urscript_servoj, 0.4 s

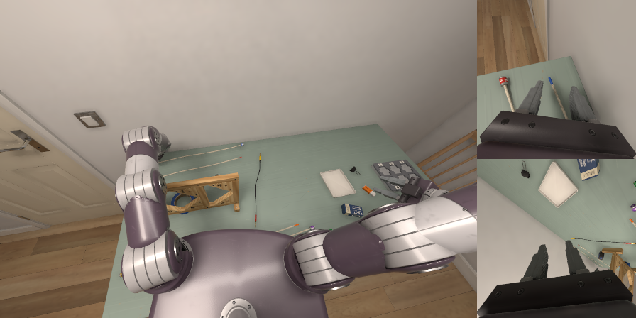R joints 78 36 -4 112 -125 -64 -4, 296 -509 275, 69 30 -65, -70 49 -52, 36. L joints 19 70 9 65 107 -36 118, 565 492 64, 14 65 -75, 97 -25 -4, 52. Torso joints 754. Base. Head 0 54. Camera 15 -1 821, 59 0 -81, 0 -100 0
servoj([1.3677, 0.6338, -0.0704, 1.9524, -2.1740, -1.1173, -0.0645]) # right
rq_move(157) # right
servoj([0.3253, 1.2174, 0.1525, 1.1386, 1.8671, -0.6344, 2.0543]) # left
rq_move(115) # left
set_torso([0.754])
set_base([0.000, 0.000, 0.0000])
set_head([-0.0009, 0.9427])

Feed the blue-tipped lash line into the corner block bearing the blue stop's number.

servoj([1.3686, 0.6340, -0.0703, 1.9524, -2.1741, -1.1177, -0.0654]) # right
servoj([0.3276, 1.2704, 0.1640, 1.0901, 1.8532, -0.6077, 2.1167]) # left
set_base([0.000, 0.000, -0.0002])
